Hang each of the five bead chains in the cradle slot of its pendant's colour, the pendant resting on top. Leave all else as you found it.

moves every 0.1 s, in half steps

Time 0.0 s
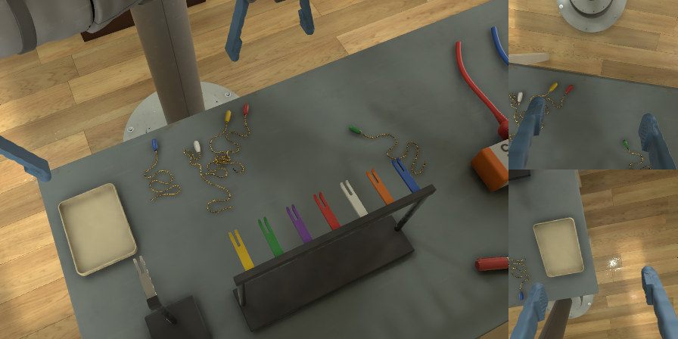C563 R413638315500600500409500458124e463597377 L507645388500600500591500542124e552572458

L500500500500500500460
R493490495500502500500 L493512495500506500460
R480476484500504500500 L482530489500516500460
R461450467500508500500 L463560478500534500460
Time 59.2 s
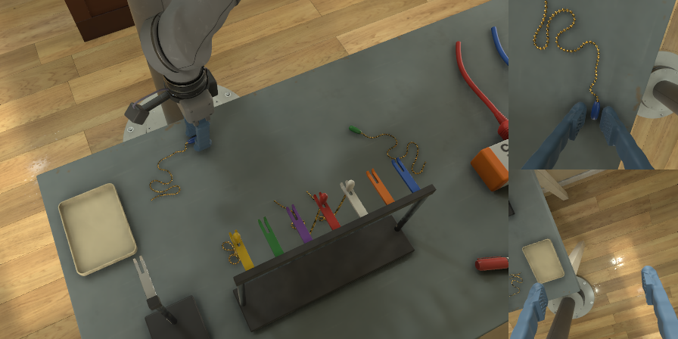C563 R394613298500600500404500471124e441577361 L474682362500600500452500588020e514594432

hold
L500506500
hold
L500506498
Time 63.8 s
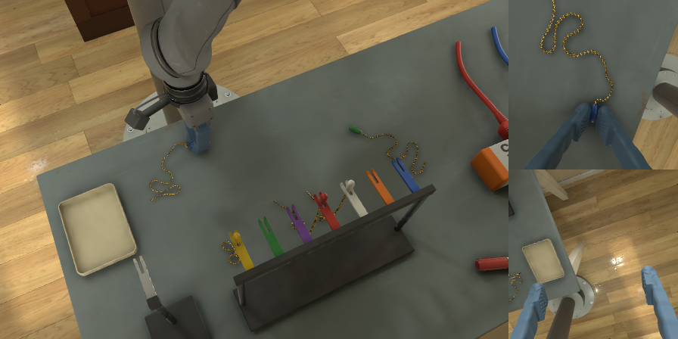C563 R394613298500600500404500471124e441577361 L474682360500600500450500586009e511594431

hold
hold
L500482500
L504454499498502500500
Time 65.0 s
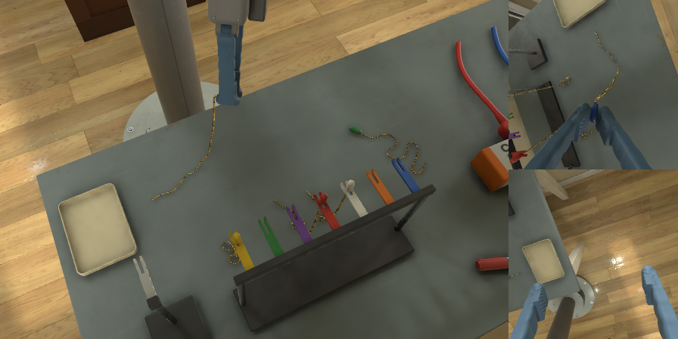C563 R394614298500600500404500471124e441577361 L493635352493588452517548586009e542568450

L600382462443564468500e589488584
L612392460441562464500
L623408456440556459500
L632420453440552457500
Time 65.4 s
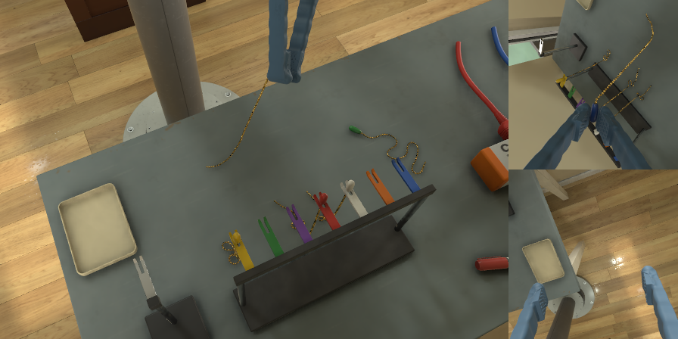C563 R394614298500600500404500471124e441577361 L513616345488568428557564551009e557568465

L638432452441546453500
L640442453440540449500
L636462454436536445500
L623488456433532440500
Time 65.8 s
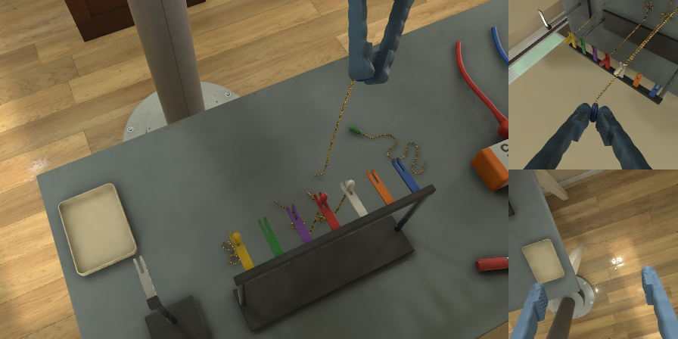C563 R394614298500600500404500471124e441577361 L538606336485542410585552510009e566576475

L595534465433526438500
L559574477435520438500
L527606486441514443500
L514616492446508448500
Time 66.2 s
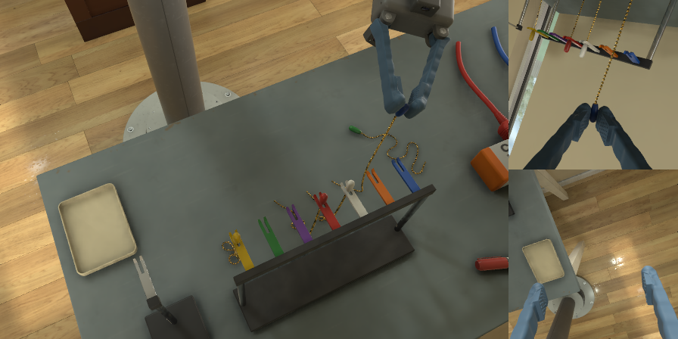C563 R394614298500600500404500471124e441577361 L548619332483512402598516485009e569599479

L507606497460502463500
L502584500475500478500
L500550500
L498526500
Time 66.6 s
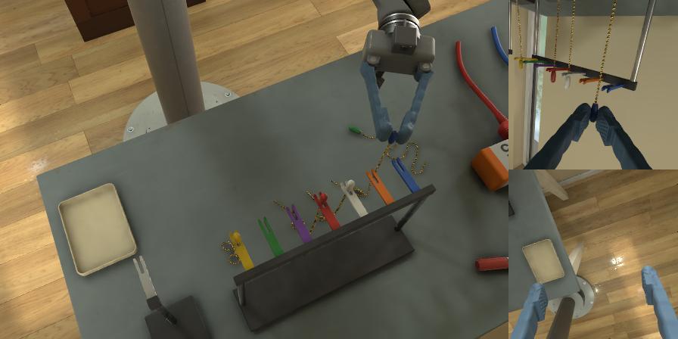C563 R394614298500600500404500471124e441577361 L549632332483500401599500483009e563623480

hold
L498502500
hold
hold
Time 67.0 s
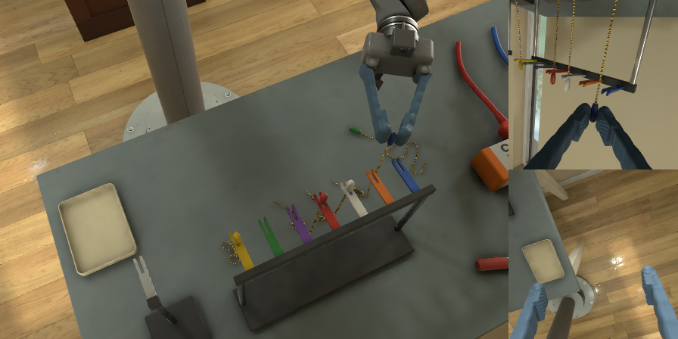C563 R394614298500600500404500471124e441577361 L549633332484500401599500484009e563625480

hold
hold
hold
hold
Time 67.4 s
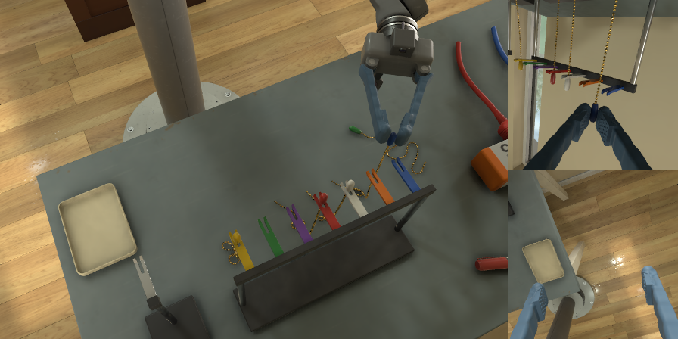C563 R394614298500600500404500471124e441577361 L549633332484500401599500484009e563625480

hold
L500502498
L505506485
L511508471500498500500
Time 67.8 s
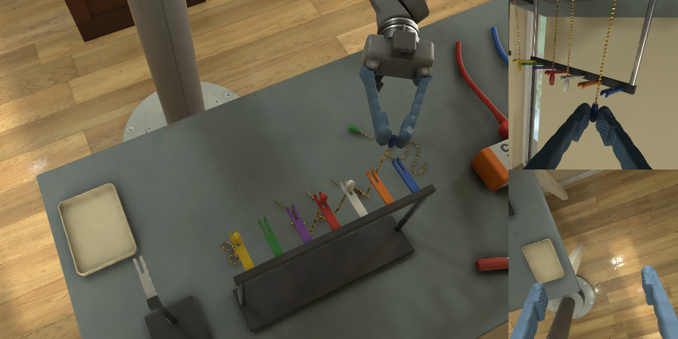C563 R394613298500600500404500471124e441577361 L549633331484500401599500484009e562625479

L515508462
L516506464
L513508472
L510510479
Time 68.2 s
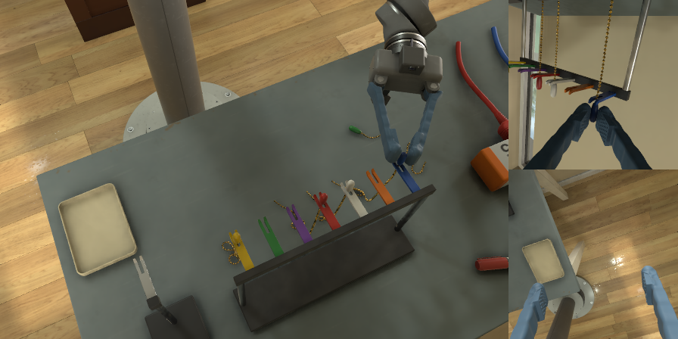C563 R394614298500600500404500471124e441577361 L552634325484500401599500484009e560622473

L504510489500500500500
hold
hold
hold
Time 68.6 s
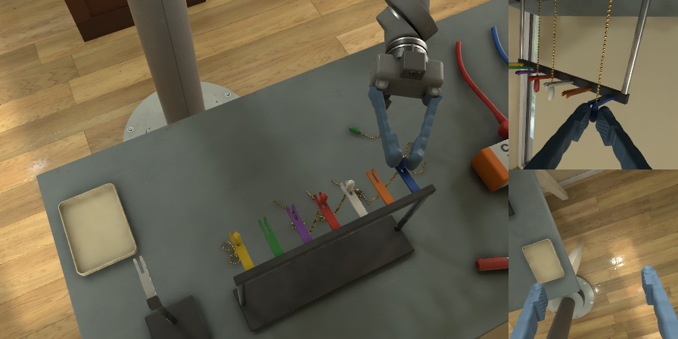C563 R394614298500600500404500471124e441577361 L552635324484500401599500484009e559621471

hold
hold
hold
hold
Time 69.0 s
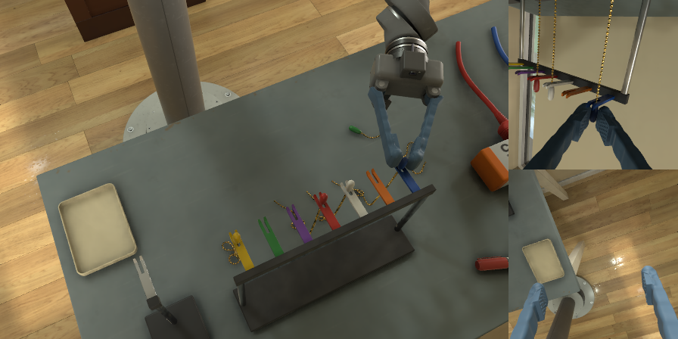C563 R394614298500600500404500471124e441577361 L552635324484500401599500484009e559621471

hold
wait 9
L500502498500500500510
hold
hold
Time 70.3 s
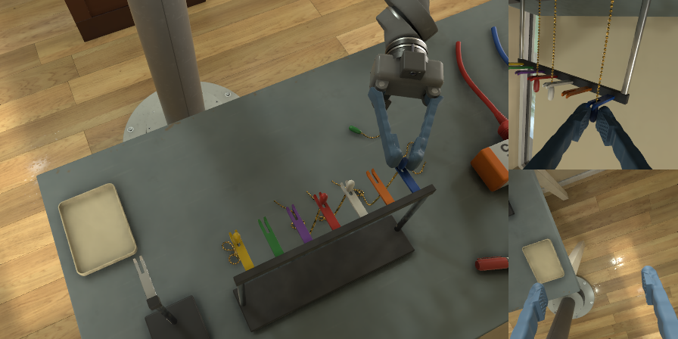C563 R394614298500600500404500471124e441577361 L552635324484500401599500484009e559621471

hold
L500502500
hold
L501500506
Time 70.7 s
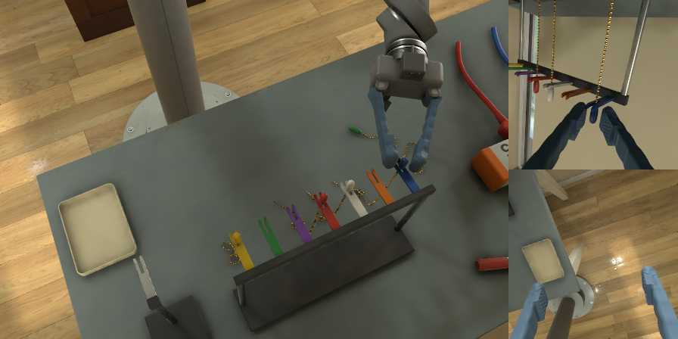C563 R394614298500600500404500471124e441577361 L552635324484500401599500484019e559621471

L504496523
L506494536
L505496529e521496530
Le514486513
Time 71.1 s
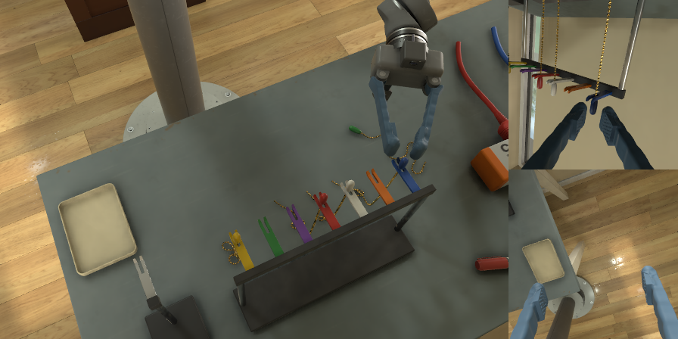C563 R394613298500600500404500471124e441577361 L553635329485500401599500485019e561622476

hold
L500500500e507478497
Le507472495
L500508512515498507509
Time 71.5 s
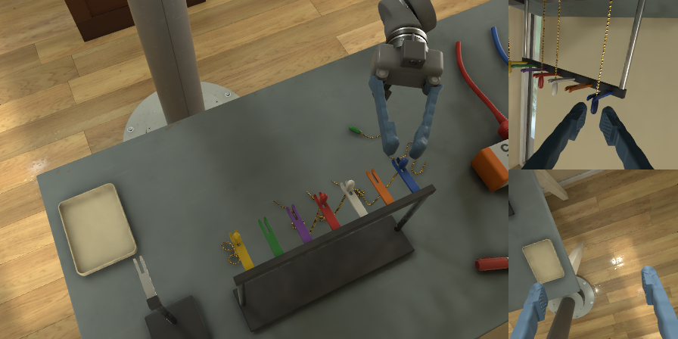C563 R394614298500600500404500471124e441577361 L553635329484500401599500484019e563618475

L499530532539498521500
L495548552563494533500
L493562564578488542500e534410524
L489568567586480543500e521410508
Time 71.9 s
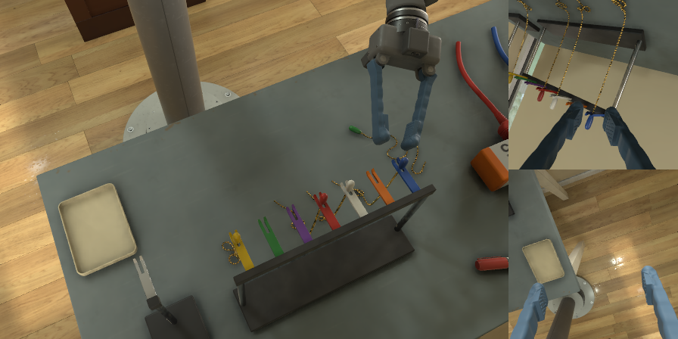C563 R394614298500600500404500471124e441577361 L552643337486533407597525495028e568608480

L486570569588474541500e506410489
L486568569587468537500e491412468
L488568569588462533500
L490566571586456529500
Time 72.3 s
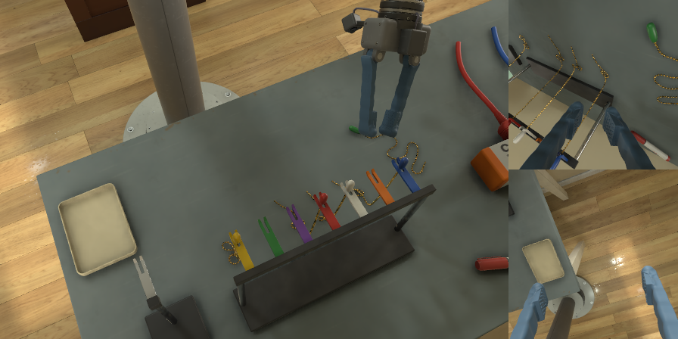C563 R394613298500600500404500471124e441577361 L550656350490573432586541531028e568593476

L490564571585452523500
L492564572584448516500
L492564570584444508500
L491558565579444503500
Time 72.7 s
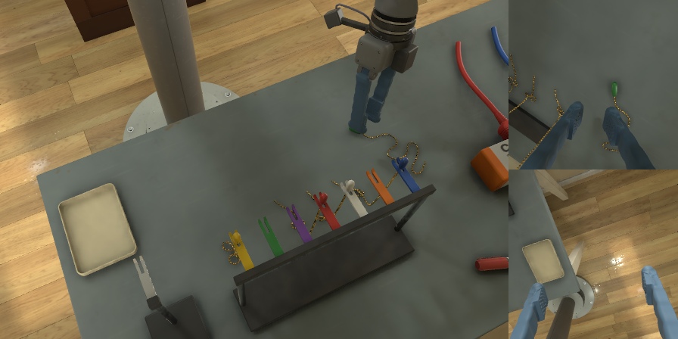C563 R394614298500600500404500471124e441577361 L549668362496596473565523573028e559585463

L492546558567450497500
L493530541547464496500
L496516522527480496500
hold
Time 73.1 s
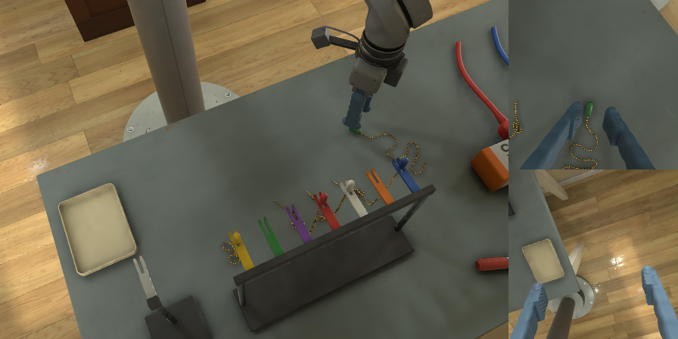C563 R394614298500600500404500471124e441577361 L548673369499600499548501588028e547585450

hold
L500500500500500498500
hold
hold
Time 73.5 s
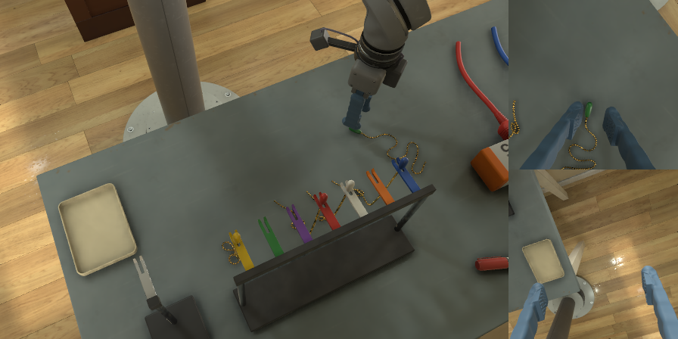C563 R394614298500600500404500471124e441577361 L547673369500600500548500588028e546585450

hold
L502516498500500500492
L503532496
L501544496
L501542496
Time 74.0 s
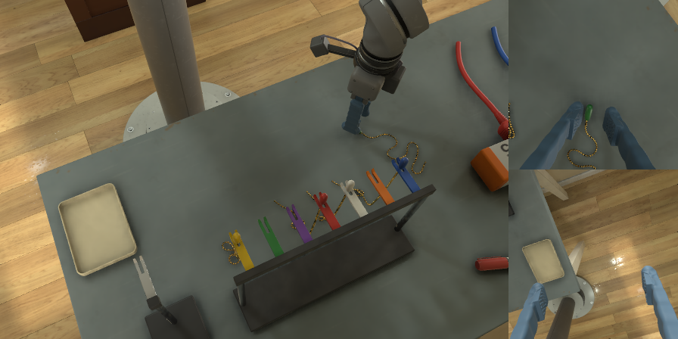C563 R394614298500600500404500471124e441577361 L548677369500600500548500588028e545588449

L500536498
L500526498
L500516500
hold
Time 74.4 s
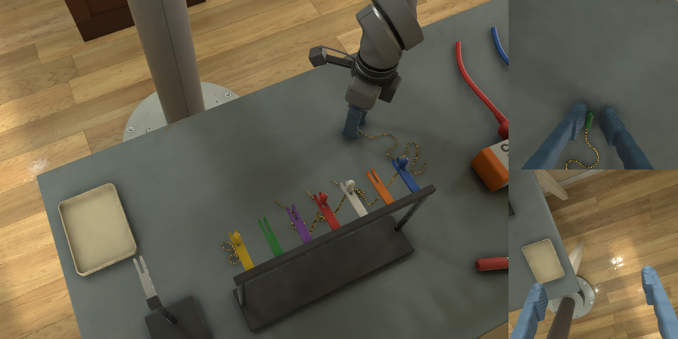C563 R394613298500600500404500471124e441577361 L548682368500600500548500588020e544592448

hold
L500506500500502500490
hold
hold
L500506500500500500494
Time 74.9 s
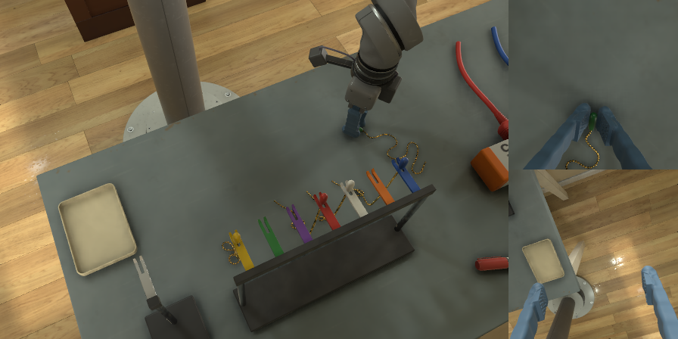C563 R394614298500600500404500471124e441577361 L548682368500600500548500587010e545592448

hold
hold
hold
L500504500500500500496
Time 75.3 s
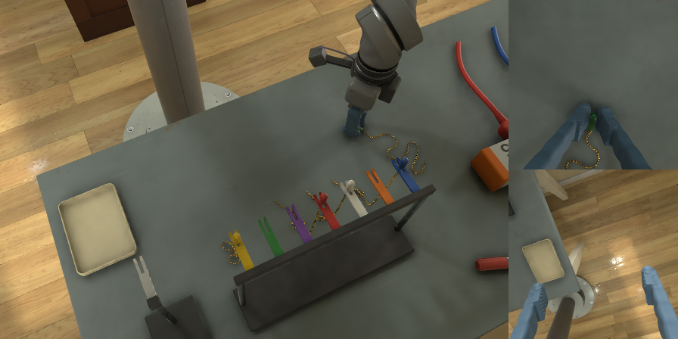C563 R394614298500600500404500471124e441577361 L548682368500600500548500588009e545592448

hold
hold
L500482500500500500509
L500452500498498502500
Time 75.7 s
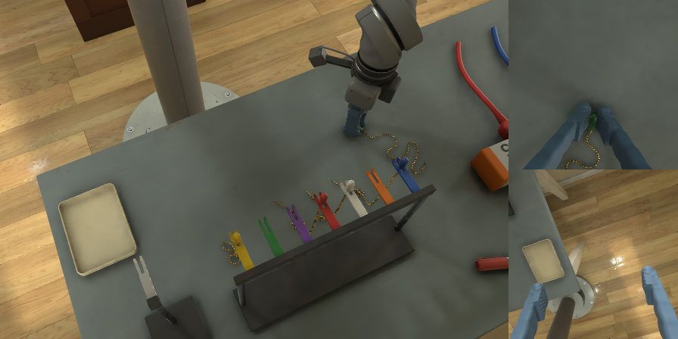C563 R394614298500600500404500471124e441577361 L548682368500600500548500588008e545592448

L499408496489486504500
L497374493478472510500
L495350491469460515500
L495340491466456521500
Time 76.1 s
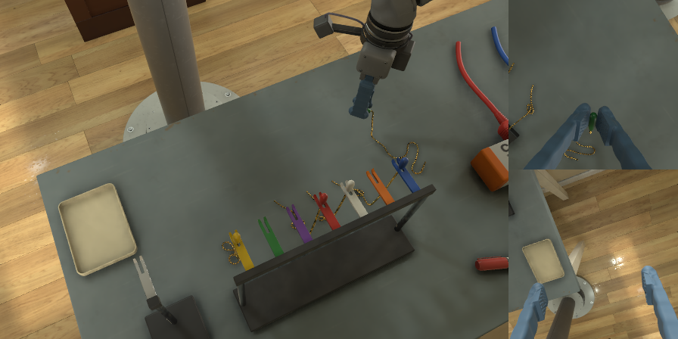C563 R394614298500600500404500471124e441577361 L547662367497599488535512593009e553579456

L493336491465454525500
L492338488465454529500
L483340479464452532500
L473342467461452536500
